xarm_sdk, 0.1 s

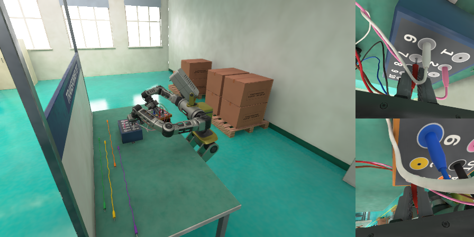R 280 -186 157, -41 49 -77, -77 -64 0, 10. L 527 -127 140, 11 -57 -82, 98 18 1, 11. Base. Camera 734 1214 858, -37 -81 -46, -91 41 2
right.set_servo_cartesian([279.9, -186.4, 157.0, -180.0, 39.8, -50.4])
right.set_gripper_position(80)
left.set_servo_cartesian([526.6, -126.7, 140.0, 179.4, 35.2, 99.9])
left.set_gripper_position(85)
base.move(0.0, 0.0, 0.0)

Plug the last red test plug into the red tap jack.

right.set_servo_cartesian([280.7, -186.9, 153.2, -180.3, 39.8, -50.5])
right.set_gripper_position(3)
left.set_servo_cartesian([526.7, -126.9, 129.1, 180.0, 34.3, 100.2])
left.set_gripper_position(0)
